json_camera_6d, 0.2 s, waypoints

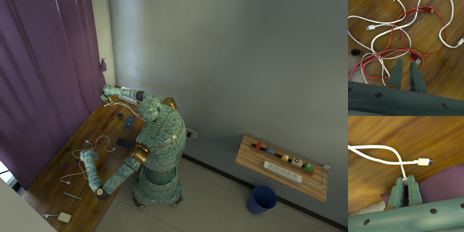R -624 -139 2336, -33 39 86, -68 54 -50, 10. L -619 309 1930, -14 19 97, 99 -2 15, 15. Base. Camera 2120, 12 -59 -80
{"right": {"position": [-0.624, -0.139, 2.336], "rotation": [0.658, 0.748, -0.093, -0.680, 0.535, -0.502], "gripper": 0.010}, "left": {"position": [-0.619, 0.309, 1.930], "rotation": [-0.046, -0.981, 0.189, 0.988, -0.017, 0.151], "gripper": 0.015}, "base": [0.000, 0.000, 0.000]}

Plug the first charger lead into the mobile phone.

{"right": {"position": [-0.624, -0.139, 2.337], "rotation": [0.657, 0.748, -0.092, -0.680, 0.536, -0.501], "gripper": 0.005}, "left": {"position": [-0.619, 0.309, 1.930], "rotation": [-0.046, -0.981, 0.189, 0.988, -0.017, 0.151], "gripper": 0.015}, "base": [0.000, 0.000, 0.000]}
